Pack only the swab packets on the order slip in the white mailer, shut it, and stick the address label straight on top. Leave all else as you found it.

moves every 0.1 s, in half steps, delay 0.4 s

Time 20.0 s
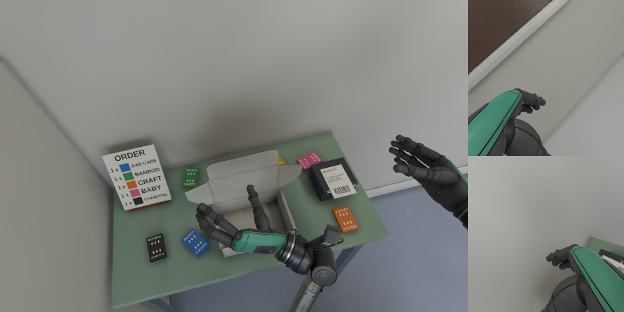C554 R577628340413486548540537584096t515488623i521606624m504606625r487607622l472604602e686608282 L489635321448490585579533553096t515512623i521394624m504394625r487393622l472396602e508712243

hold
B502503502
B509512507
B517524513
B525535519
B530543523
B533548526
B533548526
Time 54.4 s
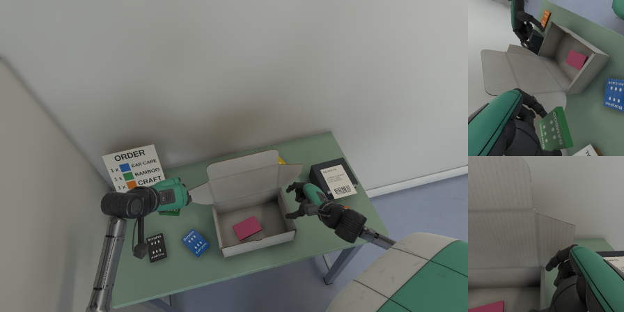C554 R531704354440578518516489598044t515506624i515587625m506544574r490540566l478539559e626714301 L445679342466584543408479468035t514488624i515421625m506455563r490457556l478458551e430659240

R575512588502560500500e474496516 L600562518504508483500
R574506590500558502500e467492525 L598558524505510481500
R574500590497556507500e462488532 L595552529507512481500t499488499
R573496589493552509500e459482538 L583546527508510483500
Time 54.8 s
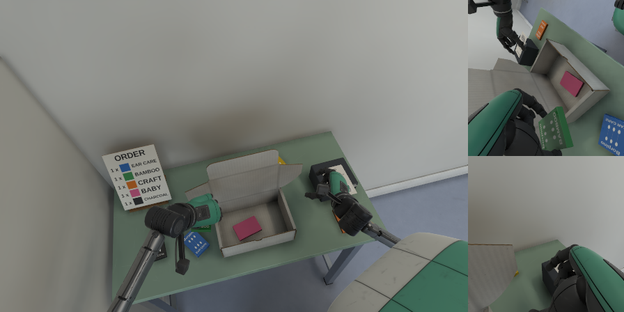C554 R551705371453576545556486582044t515506624i515587625m506544574r490540566l478539559e628714299 L466692337468587538408481467035t514488624i515421625m506455563r490457556l478458551e430652235

R571490585489548510500e460474544 L559534520506508487500
R561486574489540510500e464468544 L536520513503506492500
R546486552491530509500e475472534 L515508506
R529490530495518505500
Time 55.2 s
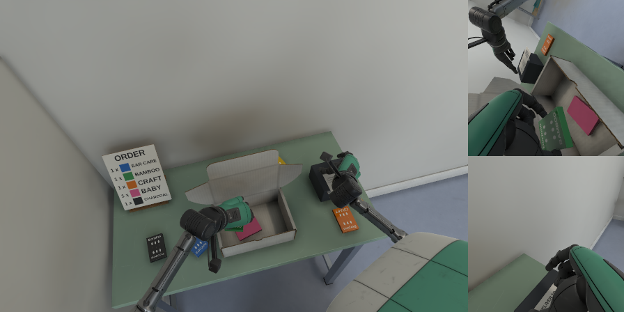C554 R568706390473576559585490552044t515506624i515587625m506544574r490540566l478539559e622713303 L487705343483588544404495474035t514488624i515421625m506455563r490457556l478458551e433671245

R512494512496508503500
R503498504
R500500500
hold
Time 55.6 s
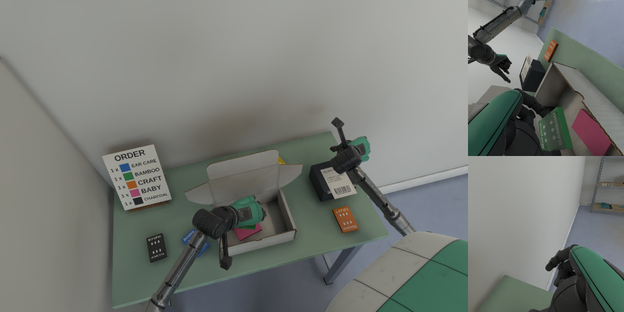C554 R580703404483578560596500528044t515506624i515587625m506544574r490540566l478539559e615707312 L494709346489588545403500477035t513488624i515421625m506455563r490457556l478458551e436679249

L500502500
L500508502
L499518504
L497536507
L499552504
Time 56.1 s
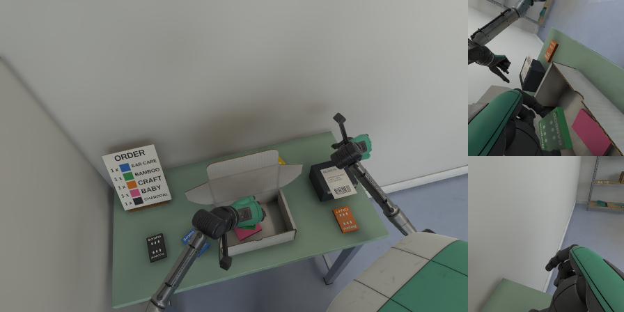C554 R581703405484579559597501526044t515506624i515587625m506544574r490540566l478539559e614705313 L494709345489588545403500477035t513488624i515421625m506455563r490457556l478458551e435679249

L500562502502500500500
L500562502
L500550500
L500534500
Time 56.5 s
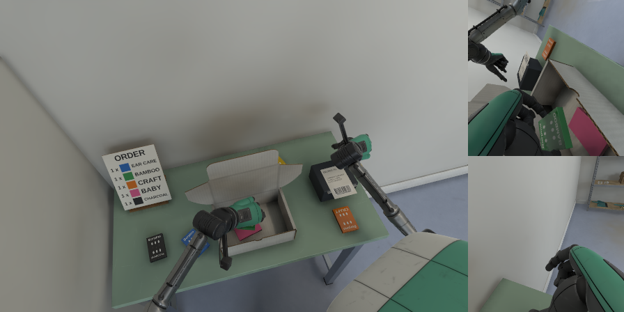C554 R581703405484579559597500526044t515506624i515587625m506544574r490540566l478539559e614705313 L494714346489588545403500477035t513488624i515421625m506455563r490457556l478458551e436681249

L500520500
L500508500
Lt501488499
L500500500
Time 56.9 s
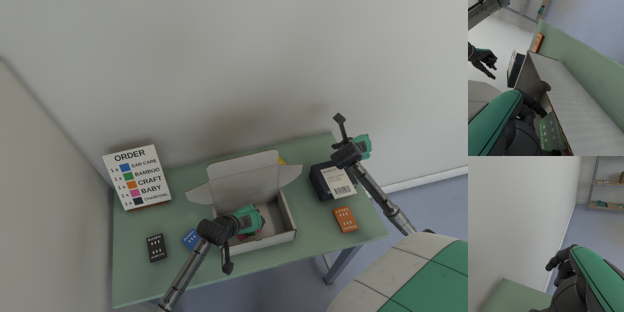C554 R581703405484579559597500526044t515506624i515587625m506544574r490540566l478539559e614705313 L494727347489588546403500477035t513488624i515421625m506455563r490457556l478458551e438684247

hold
hold
Lt501493500i501507500
Lt500499500i500501500
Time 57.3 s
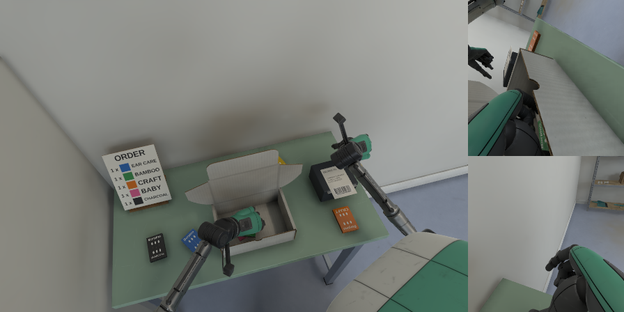C554 R581703405484579559597500526044t515506624i515587625m506544574r490540566l478539559e614705313 L494730347489588546403500477035t513488624i515421625m506455563r490457556l478458551e438685247

Lt500501500i500499500
Lt500501500i500499500
Lt500502500i500499500
Lt500503500i500498500
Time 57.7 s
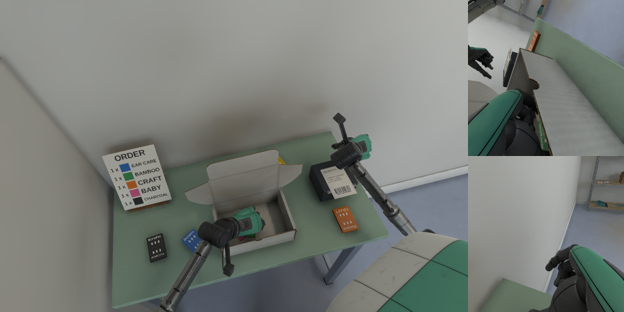C554 R581703405484579559597500526044t515506624i515587625m506544574r490540566l478539559e614705313 L494730347489588546403500477035t513488624i515420625m506455563r490457556l478458551e438685247

Lt500507500i500493500m500501503r500501502l500501502
Lt501505500m500501507r500501504l500501503
Lm500501508r500503505l501503504
Lt501500500m500500506r500501506l501502505
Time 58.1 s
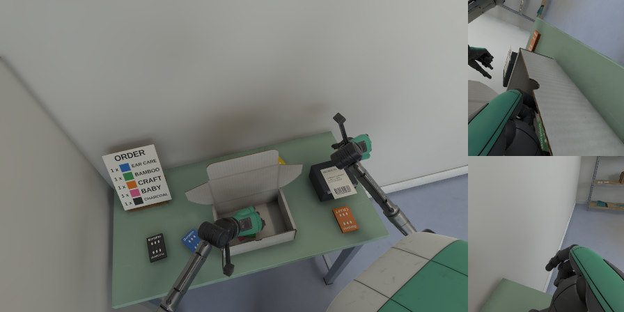C554 R581703405484579559597500526044t515506624i515587625m506544574r490540566l478539559e614705313 L494730347489588546403500477038t513490624i515419626m506455563r490457556l478458551e438685247

Lt501500500m500500505l500500503
L500498498r500500504l500500503
L500490498
L500476500l500500502
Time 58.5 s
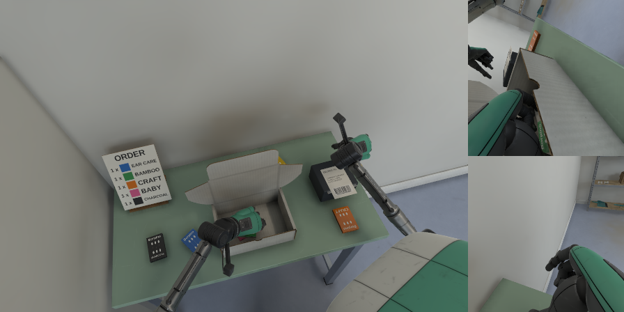C554 R581703405484579559597500526044t515506624i515587625m506544574r490540566l478539559e614705313 L494730347489588546403500477046t514495624i515412626m506457569r490459560l478460554e438685247

L502460500r500500501
L504440499
L508436499500496498500
L519450503504486497500
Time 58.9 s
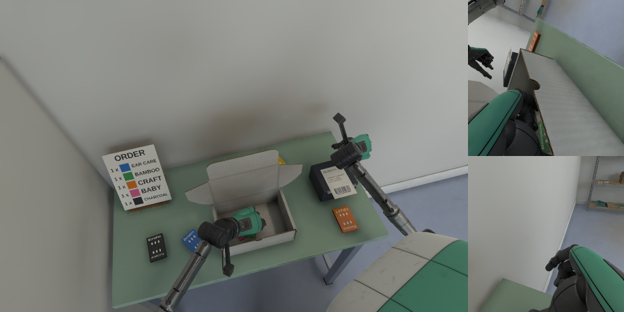C554 R581703405484579559597500526044t515506624i515587625m506544574r490540566l478539559e614705313 L494729346489588546403500477046t515495624i515412626m506457574r490460565l479461558e438685247

L531472508503478495500
L544490510503470493500
L550498509503464492500
L549490507501460490500
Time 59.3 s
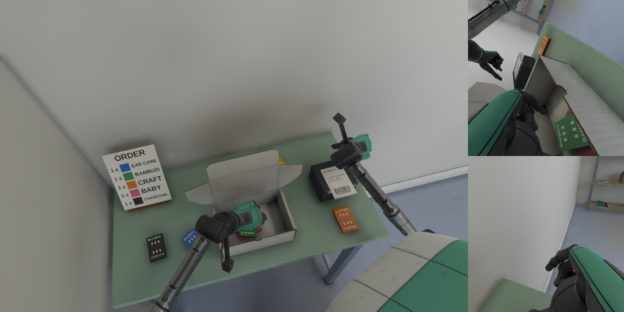C554 R581703405484579559597500526044t515506624i515587625m506544574r490540566l478539559e614705313 L495717347489588546403501476046t515495624i515412626m506457574r490460566l478461559e437682248

L545474504496456486500
L538454501492452483500
L528436496487450482500
L511418490483450478500
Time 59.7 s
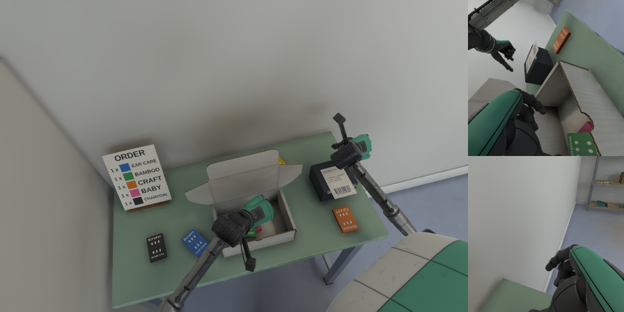C554 R581703405484579559597500526044t515506624i515587625m506544574r490540566l478539559e614705313 L503714349483588545411505456046t515495624i515412626m506457574r490460566l478461559e440687252

L490408485482450474500
L467408479482454470500
L445420471481460466500
L432444463480466460500e486500474
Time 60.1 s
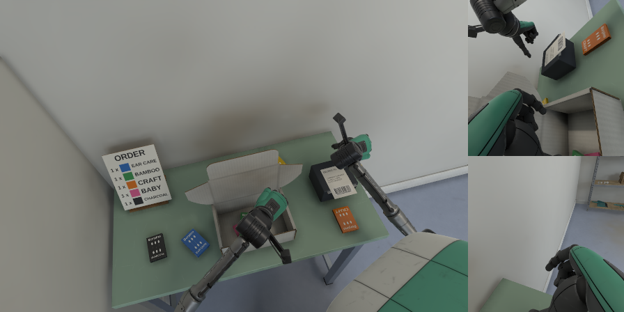C554 R581703405484579559597500526044t515506624i515587625m506544574r490540566l478539559e614705313 L512705349480592533432511427046t515495624i515412626m506457574r490460566l478461559e448695263

L430478460481470454500e487520439
L439514456483474450500e495538410
L453540454483478450500e514552397
L469558454481480452500
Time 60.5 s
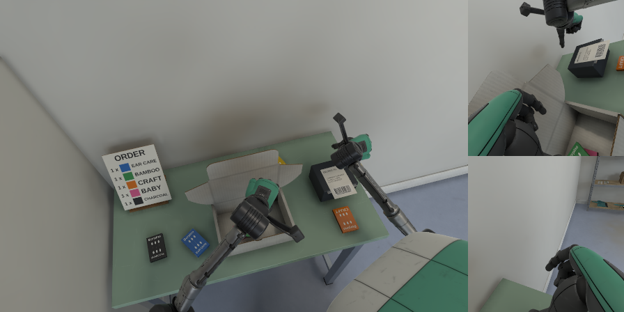C554 R581703405484579559597500526044t515506624i515587625m506544574r490540566l478539559e614705313 L506686344493599516464512407046t515495624i515412626m506457574r490460566l478461559e450693270

L482562460484482458500
L492550471488486469500
L495532482492492483500
L499514492
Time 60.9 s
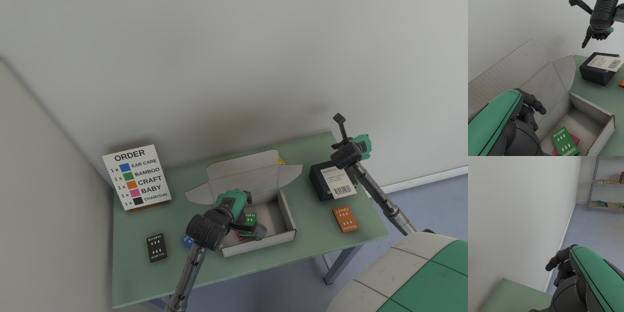C554 R581703405484579559597500526044t515506624i515587625m506544574r490540566l478539559e614706313 L495687334527596505488509401046t515495624i515412626m506457574r490460566l478461559e450701253

L500504498498500498500
hold
hold
B498501500
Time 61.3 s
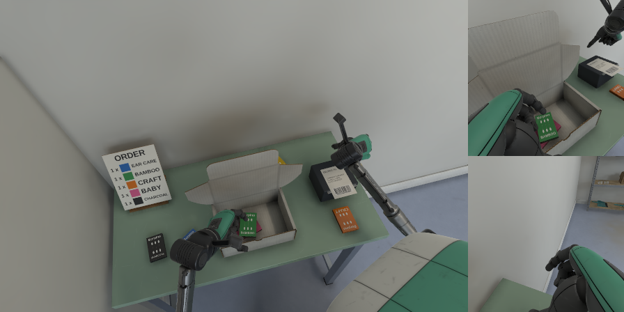C554 R581703405484579559597500526044t515506624i515587625m506544574r490540566l478539559e614706313 L493697327550587501500501400046t515495624i515412626m506457574r490460566l478461559e458710238

B490503499
B478507497
B465512495
B455516494
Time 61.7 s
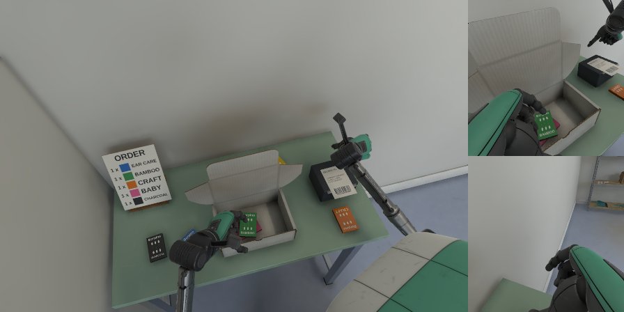C554 R581703405484579559597500526044t515506624i515587625m506544574r490540566l478539559e614706313 L493698327550586500500500400046t515495624i515412626m506457574r490460566l478461559e458710237

B447518494
L499498496 B443520493
B442520493
B445519493
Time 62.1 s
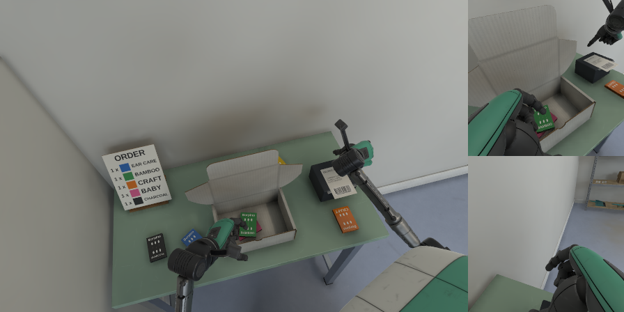C554 R581704397484579559597501525044t515506624i515587625m506544574r490540566l478539559e613705304 L493698319550587499499499400046t515495624i515412626m506457574r490460566l478461559e457710229

B450517494
B457515495
B467511496
B480507497
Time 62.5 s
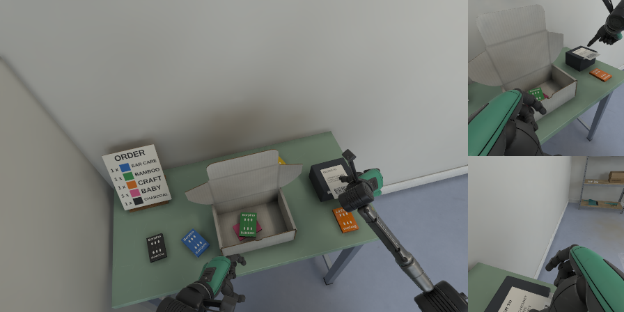C554 R581703370485579560597500523044t515506624i515587625m506544574r490540566l478539559e611705277 L491698294550587499497500400046t515495624i515412626m506457574r490460566l478461559e453710206

hold
hold
hold
hold
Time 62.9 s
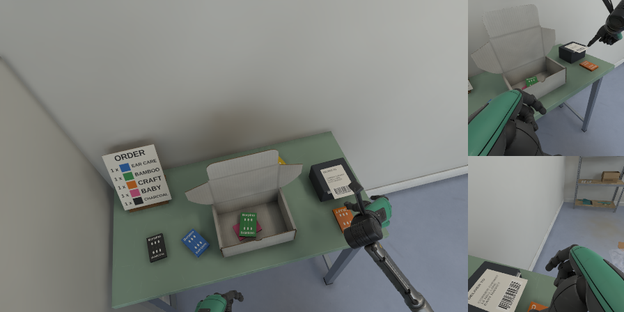C554 R580702349486579560598500522044t515506624i515587625m506544574r490540566l478539559e609706257 L489697275550586498496500400046t515495624i515412626m506457574r490460566l478461559e450710188

hold
hold
hold
hold
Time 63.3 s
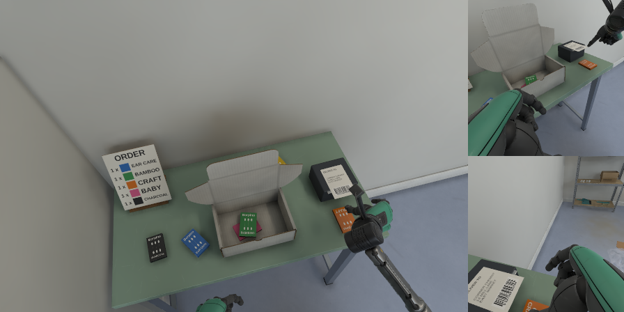C554 R580704349486579560598500521044t515506624i515587625m506544574r490540566l478539559e609706255 L489698275550586498495500400046t515495624i515412626m506457574r490460566l478461559e450710186

hold
hold
R500502498e493506497 L500502498
R500516500e462532485 L500514500e483500492
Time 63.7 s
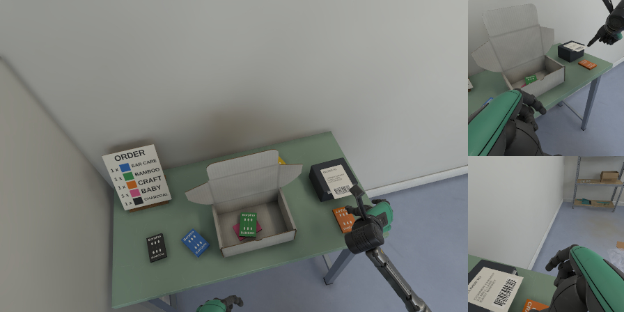C554 R580703348486579560598500522044t515506624i515587625m506544574r490540566l478539559e609705255 L489698274550586498495500400046t515495624i515412626m506457574r490460566l478461559e450710186

R500534502e432562473 L500532502498500500500e468506488
R498544502e419574471 L500542502e466516491
R500538500e420568475 L500538502e471522494
R502522500e422546477 L500524498e475514494
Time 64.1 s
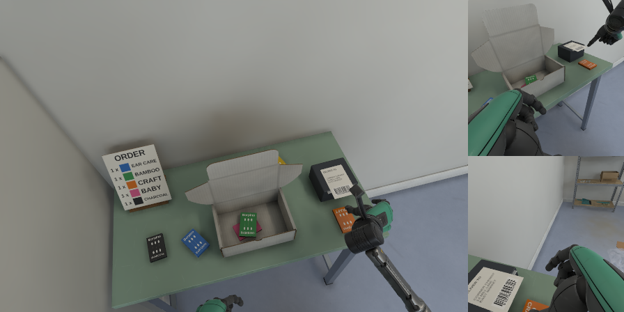C554 R580703348486579560598500522044t515506624i515587625m506544574r490540566l478539559e608706254 L489698274550587498495500400046t515495624i515412626m506457574r490460566l478461559e450710186

R502502498e430518480 L501506496502500500500e481498493
Re460500486 Le491490493
hold
R502502500
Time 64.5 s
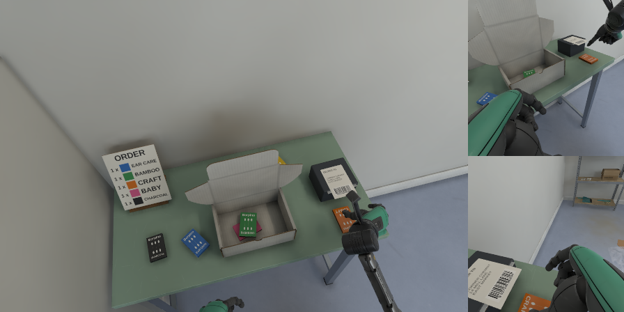C554 R580712348486579559598501522044t515506624i515587625m506544574r490540566l478539559e592720248 L488706274550587497496499400046t515495624i515412626m506457574r490460566l478461559e444713184

hold
L499502504t500503500i500496500
L492508515499498496500t500509500i500491500
L480516531499496494500t500514500i500490500
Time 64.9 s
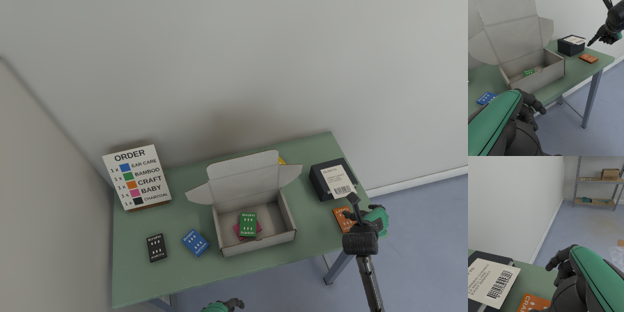C554 R580712348486579560598501522044t515506624i515587625m506544574r490540566l478539559e583722246 L488707274550587498496500400046t515495624i515412626m506457574r490460566l478461559e441712183

L464526558499492490500i500489499
L449534580498488486500
L436534590504478485500
L430530591510468486500
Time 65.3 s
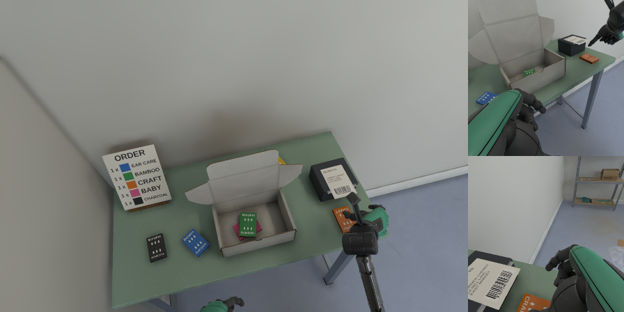C554 R580712348486579560598500522044t515506624i515587625m506544574r490540566l478539559e583722246 L488708275551586498496500400052t515499624i515407626m506457574r490460566l478461559e441712183

L428524589513456490500
L428520591513448490500
L431522595505444491500
L435526596499442492500e529518559
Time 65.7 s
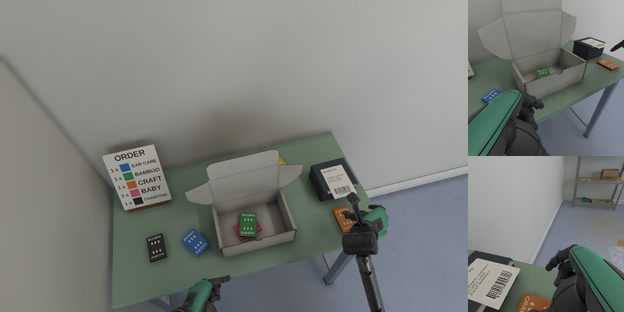C554 R580712348486579560598500522044t515506624i515587625m506544574r490540566l478539559e583722246 L478714291558581503506500400067t515510624i515398625m506457574r490460566l478461559e442714189

R500500500 L437526594493444497500e530514568
L439526585490450501500
L452520563492462503500
L469512541495474505500
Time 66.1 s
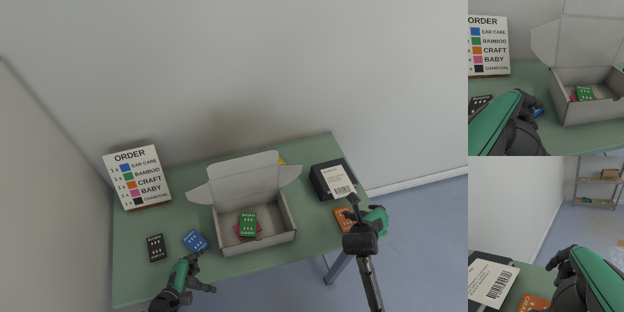C554 R580712348486579560598500522044t515506624i515587625m506544574r490540566l478539559e583722246 L462720311559576529540504408067t515510624i515398625m506457574r490460566l478461559e446717196

L484506518499486504500
L495500505500494502500
hold
L500498500
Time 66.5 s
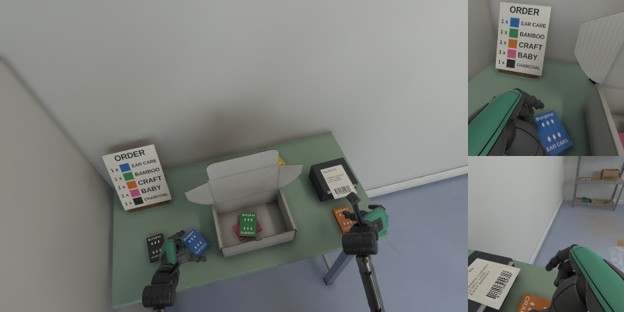C554 R580712348486579560598500522044t515506624i515587625m506544574r490540566l478539559e583722246 L450725329547578543568499427067t515510624i515398625m506457574r490460566l478461559e451718211

hold
L502504502
L506510501
L508516503500498500500
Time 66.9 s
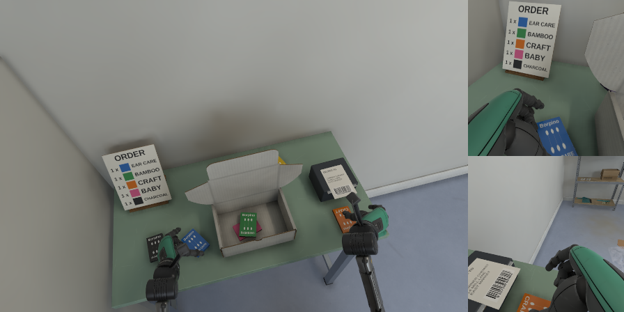C554 R580712348486579560598500522044t515506624i515587625m506544574r490540566l478539559e583722246 L447726332542579545573500431067t515510624i515398625m506457574r490460566l478461559e452718213

L510522503
L508524503
L505524503
L502518502
L500510502
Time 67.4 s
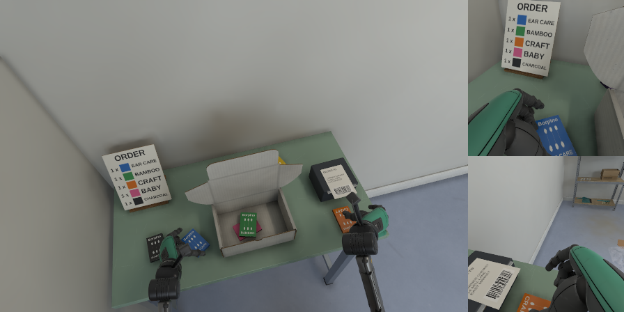C554 R580712348486579560598500522044t515506624i515587625m506544574r490540566l478539559e583722246 L448728332542579545573500432067t515510624i515398625m506457574r490460566l478461559e453719213

L500504500
hold
hold
hold
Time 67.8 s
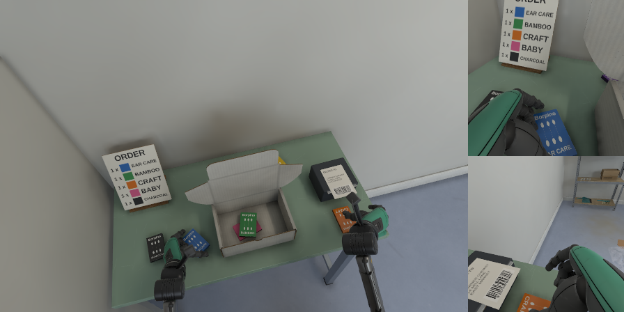C554 R580712348486579560598500522044t515506624i515587625m506544574r490540566l478539559e583722246 L450733333542579545573500432067t515510624i515398625m506457574r490460566l478461559e454720212

Lt500493501i500505501
hold
Li500503500
Lt500496500i500498499
Lt500499500i500493498
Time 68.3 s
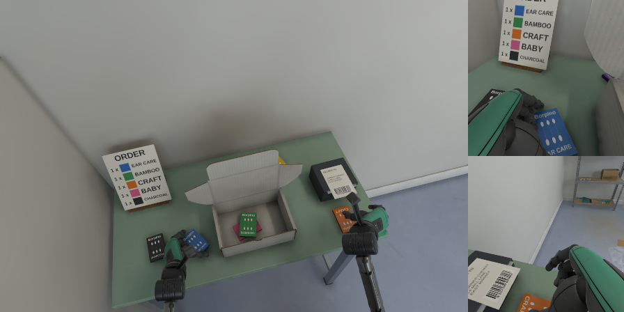C554 R580712348486579560598500522044t515506624i515587625m506544574r490540566l478539559e583722246 L450734333542579545573500432067t515509624i515398625m506457574r490460566l478461559e455721212

Lt500495501i500498500m500500499r500500499
Lt500491502i500504501m500500497r500500497l501500497
Lt500488501i500507501
Lm500500497r500500497
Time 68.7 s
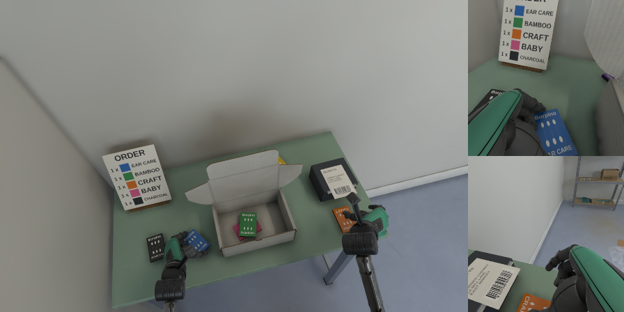C554 R580712348486579560598500522044t515506624i515587625m506544574r490540566l478539559e583722246 L450734333542579545573500432057t515503625i515406627m506457574r490460566l478461559e455721212

Lm500500497r500500497l501499498
Li500508501m500500497l501499498
Lm500500497r500500497l500500498
Lt499491500m500500497r500500497l500500498
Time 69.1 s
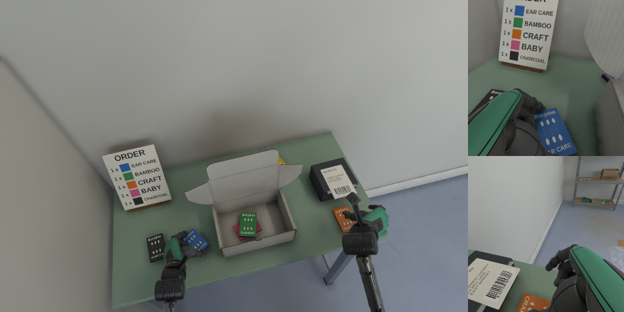C554 R580712348486579560598500522044t515506624i515587625m506544574r490540566l478539559e583722246 L450734333542579545573500432053t516499625i515406627m506457571r490460563l479460557e455721212

R498506500t500495500i500506500 L500496500
R494516499t500491500i500509500e518506499 L500488500m500500497r499499498l500499498
R488532500i500508500e536510501 L500472498
R484548500e544512500 L503454495500504500500t500490501i501509501m500499498r500499498l500499498
R484550498e542510500 L510438497500514502500
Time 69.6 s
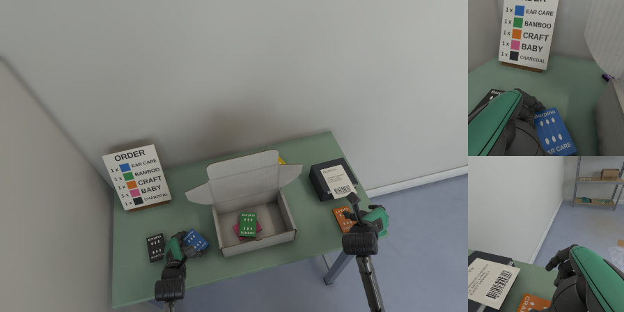C554 R580712348486579560598500522045t515506624i515587625m506544574r490540566l478539559e583722246 L450734333542579545573500432052t516499625i515406627m506456566r491460559l479460553e455721212

R488540498500500500500e536506501 L520422499499528504500
R492524499e525502503 L535416505495540507500m500499499r499498499
L554416510491548509500
L575432514493554509500
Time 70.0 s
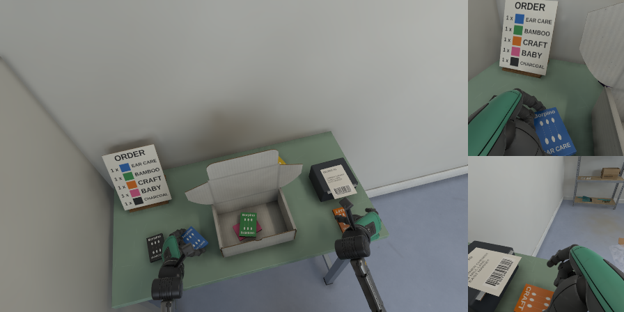C554 R577720348487579560598500522058t515497624i515596625m506544574r490540566l478539559e589724246 L450727333543579544572500430052t515498625i515406627m506456564r490459557l478459551e453719213

L591454515495556507500
L602478520499556504500
L605494527500554502500
L604508538503552504500
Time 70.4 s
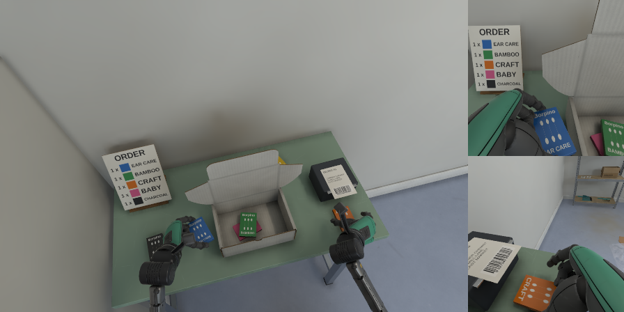C554 R576725348487579560598500521058t515497624i515596625m506544574r490540566l478539559e595725246 L460709334549583526547499412053t515498625i516406627m506455563r490457556l478458551e448711222

L597514545503548504500
L579514541503540504500
L555512531503528504500t501491501i499509501
L531508520502514502500
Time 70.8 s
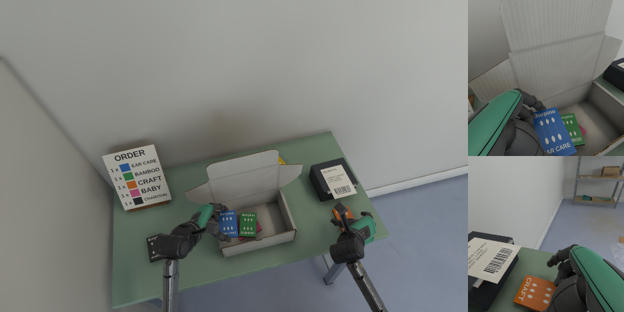C554 R576725348487579560598500522058t515497624i515596625m506544574r490540566l478539559e595725246 L482706338553585503508498400053t515498625i516406627m506455563r490457556l478458551e453704235

L511502508502504500500
hold
hold
hold
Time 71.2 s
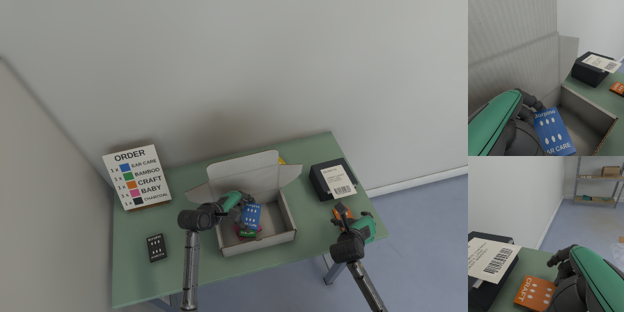C554 R576725348487579560598500522058t515497624i515596625m506544574r490540566l478539559e595725246 L497709345549586490481499402053t515498625i515406627m506455563r490457556l478458551e463698248

R500504500t500503500i500497500 L496506499
R498508502t500505500i500495500e513500504 L494512499
R499514504i500495500e519498507 L494528499
R499518506t499504500i500495500e517498506 L494544501
R499520504t499504500i500495500e517500504 L496554501
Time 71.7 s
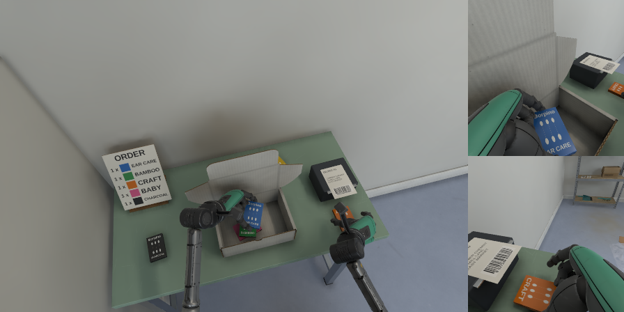C554 R576725348487579560598500522058t515497624i515596625m506544574r490540566l478539559e595725246 L498709346549586490480500402053t516498625i514406627m506455563r490457556l478458551e464697249

R498520502t500504500i500495500e517500504 L498556500
R498516502t500504500i500495500e515498504 L500550500
R500510502t500504500i500495500e513496504 L500534500
R500504500t500504500i500495500e513496506 L500520500
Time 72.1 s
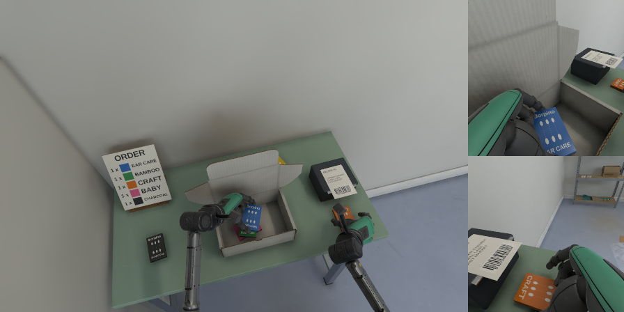C554 R576728349487579560598500522050t515502624i515590625m506544574r490540566l478539559e597724247 L496715346549586490480500402053t516498625i514406627m506455563r490457556l478458551e464699247

Rt500504500i500495500e513496506 L500512498
R500500500t500504500i500495500
Rt500504500i500495500
Rt500504500i500495500
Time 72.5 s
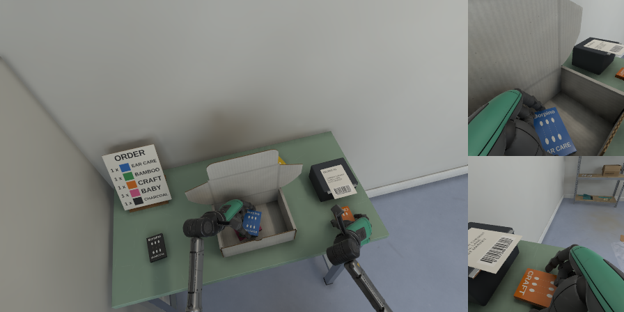C554 R575732350487579560598500522042t515507624i515584625m506544574r490540566l478539559e601724248 L496725346549586490480500402053t516498625i514406627m506455563r490457556l478458551e465703245

Rt500501500i500498500 Lt499491500i501509501
Rt501505499i501494499m500500498r500500499l501500499
Rt501510499i501490498m500500497r500500497l501500497
Rt501512499i501489498m500500497
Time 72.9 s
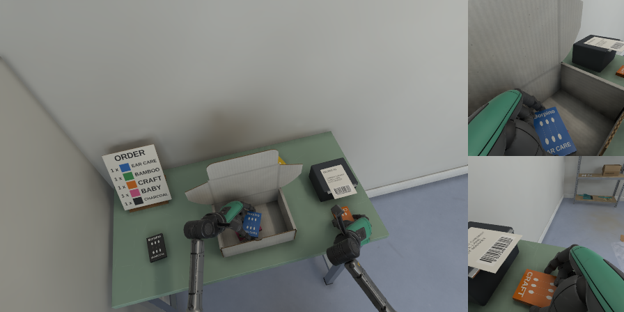C554 R575732350487579560598500522035t515511625i515578625m506544574r490540566l478539559e602724249 L496727346549586490480500402053t516498625i514406627m506455563r490457556l478458551e465703245

R500498498t500513499i501488499m500500497r500500497l501500497 Lt500493501i501507501
R500490498m500500497r500500497 Lt500498500i500502500
R500480498500498500500m500500497l500500498 Lt500501500i500499500
R499464494500494500500m500500497r500500497l500500498 L500496500t500501500
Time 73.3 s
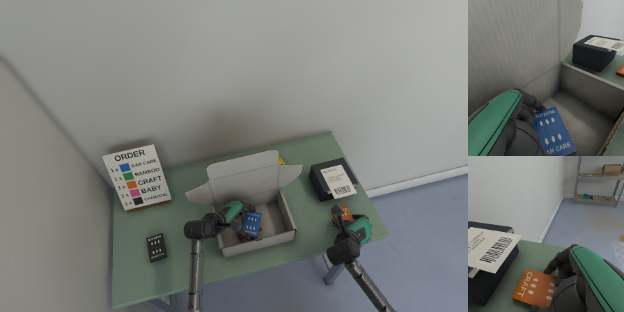C554 R575732350487579560598500522033t515512624i515576625m506544572r490540564l479539557e602724249 L496727346549586490480500402053t515498625i515407627m506455563r490457556l478458551e465703245

R499452490500488500500e515496508 L502492500t500502500i500499500
R492444483500474500500t501513499m500500497r500501497l500501498e542492510 L502478500t500502500i500498500
R481444479500458500500e553492506 L500462498t500502500
R465448479500448500500m500500497r500501498l500501498e541494502 L491442495500496500500t500504500i500498500m500501503r500501502l500501501
